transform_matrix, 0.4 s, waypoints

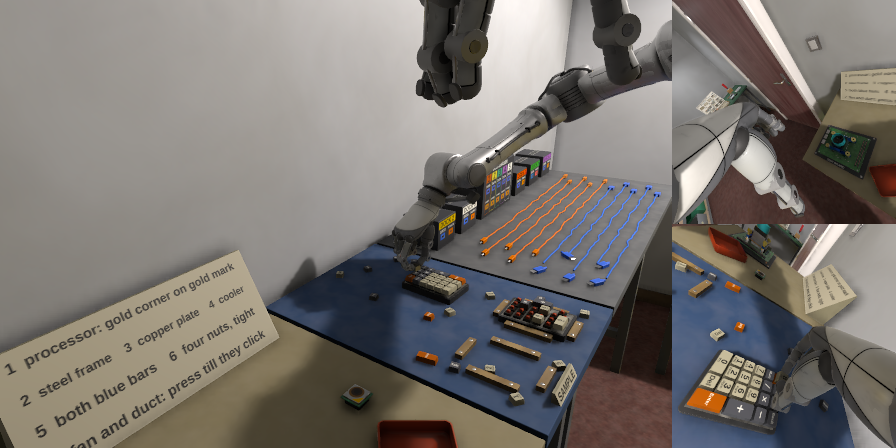R 413 -586 50, 0 -1 -100, 95 31 -1, 3, tips 17 37 122, 18 66 124, 7 47 73, -11 44 65. L 673 47 521, 0 0 -100, -100 0 0, 104, tips 9 10 133, 25 -112 135, 6 -113 135, -11 -113 131. Base. Camera 874 288 542, -28 -89 -36, -95 32 -4
right matrix: -0.310 0.951 -0.004 0.413 0.951 0.310 -0.011 -0.586 -0.009 -0.007 -1.000 0.050; gripper: 0.003; thumb: 0.017 0.037 0.122; index: 0.018 0.066 0.124; middle: 0.007 0.047 0.073; ring: -0.011 0.044 0.065
left matrix: 0.000 -1.000 -0.002 0.673 -1.000 0.000 0.002 0.047 -0.002 0.002 -1.000 0.521; gripper: 0.104; thumb: 0.009 0.010 0.133; index: 0.025 -0.112 0.135; middle: 0.006 -0.113 0.135; ring: -0.011 -0.113 0.131
base: 0.000 0.000 0.000

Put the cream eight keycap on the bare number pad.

right matrix: -0.425 0.905 -0.004 0.322 0.905 0.425 -0.008 -0.446 -0.006 -0.007 -1.000 0.052; gripper: 0.000; thumb: 0.017 0.041 0.121; index: 0.019 0.062 0.122
left matrix: 0.000 -1.000 -0.001 0.673 -1.000 0.000 0.001 0.047 -0.001 0.001 -1.000 0.521
